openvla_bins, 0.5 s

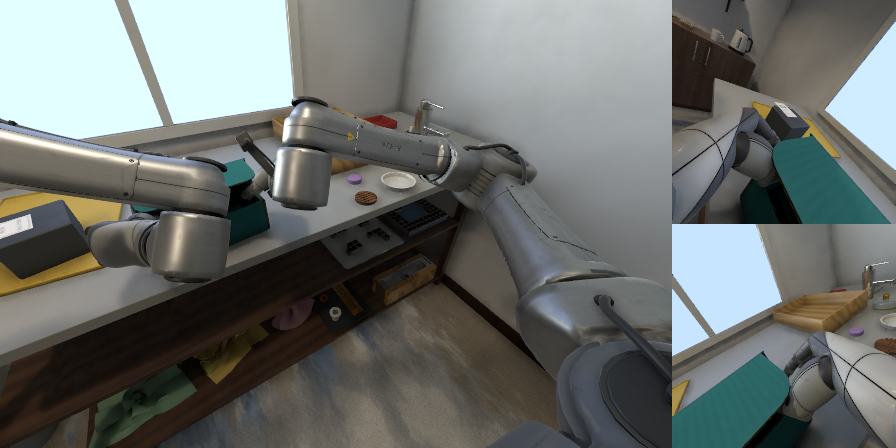R -175 -74 561, -76 30 58, 33 -59 74, 12, tips 15 30 134, 16 71 136, 7 47 79, -11 43 71. L -343 -2 470, -35 -20 92, 92 -24 30, 0, tips 17 -43 134, 18 -58 136, 7 -49 69, -11 -46 61. Base. Head -22 38. Camera 393, 0 -78 -62

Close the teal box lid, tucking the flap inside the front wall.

159 119 125 124 103 89 30 128 128 129 128 128 128 128 128 128 128 128 128 128 128 128 128 128 128 0 128 128 128 128 128 128 128 128 128 128 128 128 128 128 128 128 128
